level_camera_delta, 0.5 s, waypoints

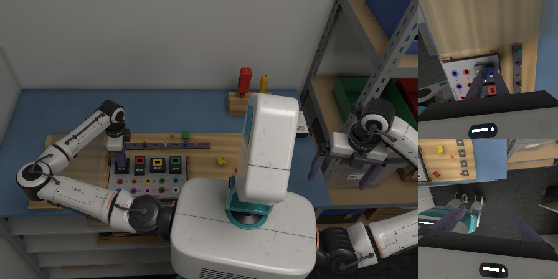R 403 818 532, 0 100 0, 99 0 -16, 128. L -250 1101 772, 0 100 0, -6 0 100, 29. Base. Camera 2030, 5 78 62, 100 -7 0

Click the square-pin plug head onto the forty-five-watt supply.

R500500501 L500494500500500500471 B500500500
